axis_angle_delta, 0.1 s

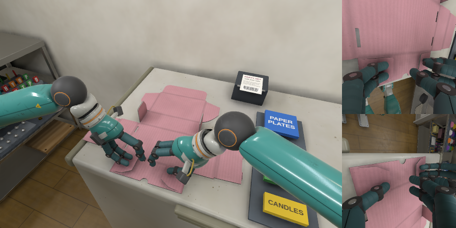R 461 -47 820, 0 61 -79, -1 79 61, 36, tips 0 -26 144, 12 27 146, -12 27 146. L 457 42 818, 2 -54 -84, 1 -84 54, 39, tips 0 29 145, 12 -28 146, -12 -27 146. Base. Camera 193 -158 1269, 70 24 -68, 32 -95 0

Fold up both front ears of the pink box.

right position: 0.1 0.1 -0.8; rotation: 0.10 1.00 -0.01 0.2; gripper: 4.0; thumb: 0.0 -0.4 0.1; index: 0.0 0.0 0.0; middle: 0.0 0.0 0.0
left position: 0.0 0.0 -1.3; rotation: -0.23 0.94 -0.26 0.7; gripper: 5.7; thumb: 0.0 0.0 0.0; index: 0.0 -1.8 0.3; middle: 0.0 -1.8 0.3
base: 0.0 0.0 0.0
